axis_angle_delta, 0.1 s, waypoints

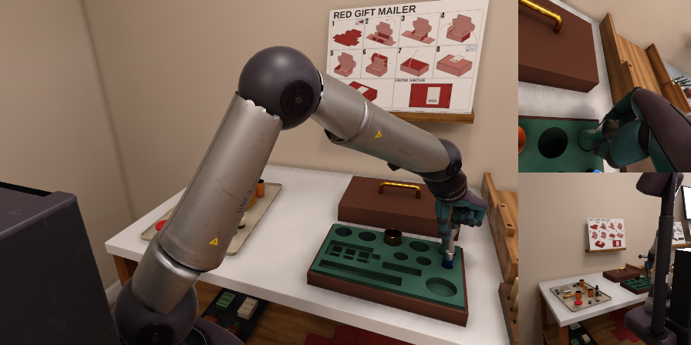R 529 -398 86, -1 -3 -100, 86 -52 1, 6, tips 16 31 124, 16 59 125, 6 45 63, -10 43 56, -22 42 51. Base. Camera -203 -313 521, 82 42 -39, 42 -90 -7

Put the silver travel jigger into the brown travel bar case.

position: -0.1 0.0 -0.6; rotation: 0.84 -0.54 -0.03 0.8; gripper: 0.0; thumb: 0.1 1.1 -0.3; index: 0.2 -1.1 -0.4; middle: 0.0 0.0 0.0; ring: 0.0 0.0 0.0; little: 0.1 0.0 0.0
base: 0.0 0.0 0.0
